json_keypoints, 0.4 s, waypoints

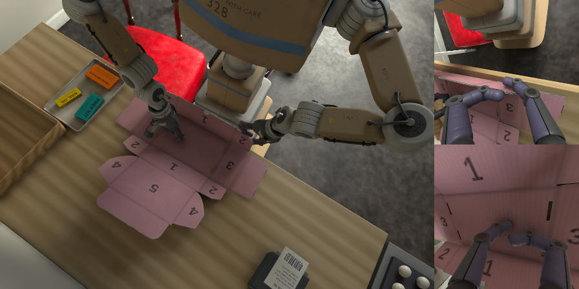R 373 -42 18, 1 32 -95, -14 -94 -32, 0, tips 0 1 145, 0 11 108. L 266 166 40, -1 -38 -93, 2 93 -38, 0, tips 0 0 146, 0 -11 108. Base. Camera 698 216 945, -37 -13 -92, -48 88 6
{"right": {"points": [371.5, -80.3, 132.2, 374.4, -32.9, 21.5, 371.5, -51.7, 15.2], "thumb": [0.0, 1.3, 145.4], "index": [0.0, 10.8, 108.3]}, "left": {"points": [266.7, 211.7, 151.3, 265.8, 175.6, 36.5, 265.5, 157.1, 44.0], "thumb": [0.0, 0.3, 146.4], "index": [0.0, -11.5, 108.1]}, "base": [0.0, 0.0, 0.000]}

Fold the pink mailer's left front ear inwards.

{"right": {"points": [370.5, -81.0, 121.6, 372.1, -33.5, 10.9, 369.0, -53.8, 4.3], "thumb": [0.0, -7.1, 150.7], "index": [0.0, 10.7, 108.1]}, "left": {"points": [303.6, 205.4, 164.2, 302.7, 169.5, 49.3, 302.2, 151.0, 56.8], "index": [0.0, -11.9, 108.8]}, "base": [0.0, -0.1, 0.000]}
